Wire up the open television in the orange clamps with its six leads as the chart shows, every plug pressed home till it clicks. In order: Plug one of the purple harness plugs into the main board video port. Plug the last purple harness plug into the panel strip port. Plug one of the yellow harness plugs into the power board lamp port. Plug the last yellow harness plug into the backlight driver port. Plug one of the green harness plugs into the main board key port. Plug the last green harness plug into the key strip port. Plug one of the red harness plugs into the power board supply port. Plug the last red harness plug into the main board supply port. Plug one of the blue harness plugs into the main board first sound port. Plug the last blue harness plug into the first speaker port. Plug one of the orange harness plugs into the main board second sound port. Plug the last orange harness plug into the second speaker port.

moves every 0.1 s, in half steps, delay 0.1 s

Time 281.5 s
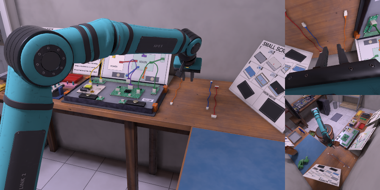C526 R556600504516585551405500530026

R631486544
R622498557
R609512572504502499500
R592528589506502497500
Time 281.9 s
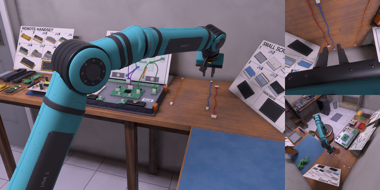C526 R579599514516585551405500530026

R579542599508502497500
R565552605510500496500
R554558602513500496500
R542558591514500494500
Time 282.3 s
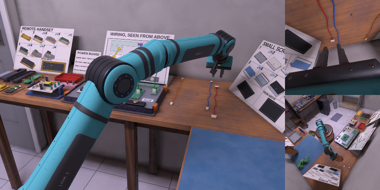C526 R593608532517582555405500531026

R531554576514500494500
R520544557514500494500
R510530538510500496500
R503516523508500497500
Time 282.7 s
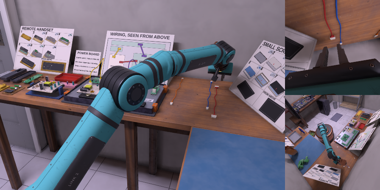C526 R598617543519577561405500531026

R499506510
hold
hold
hold
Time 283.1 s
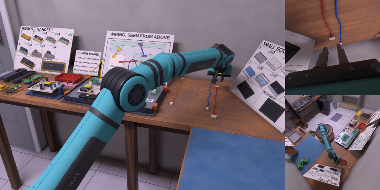C526 R598619545520575563405500531026

hold
hold
R497496500
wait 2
R499506507503500497500
R501520516507500496500
R506538528513500496500
R510548533516500496500
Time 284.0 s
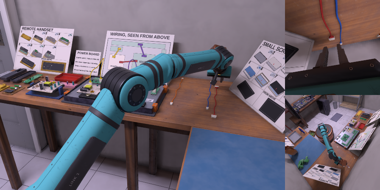C526 R599621547521573565405501531026

R508548531513500496500
R506538525
R501524518
R501516513
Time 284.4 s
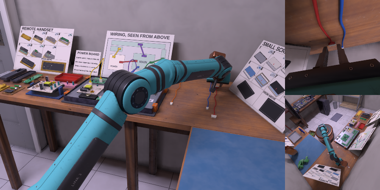C526 R601631553522569569405500531026

R501506507
hold
hold
hold
hold
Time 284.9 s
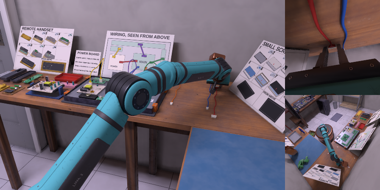C526 R601632554522569569405500531026

R497496500500500500474
hold
hold
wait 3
R497486497
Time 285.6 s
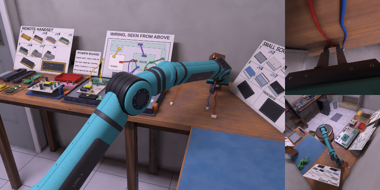C526 R601632554522569569405500531021

R496470493499500501500
R494442489496500501500
R493414482492500503500
R492404480490500501500
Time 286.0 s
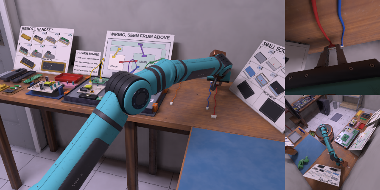C526 R601626553522570568405500531021

R493418482493500501500
R494448489496500501500
R497474494
hold
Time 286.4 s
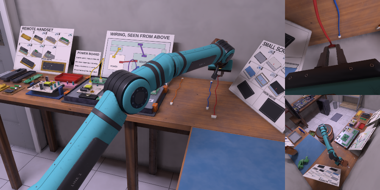C526 R600613550521573565405500531021

hold
hold
R493488490
R490476476497498500500
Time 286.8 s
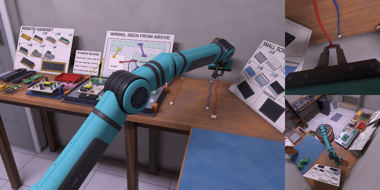C526 R600612550521573565405500531021

R483454452494498500500
R477436432493500501500
R469418412492500503500
R468406400490500504500
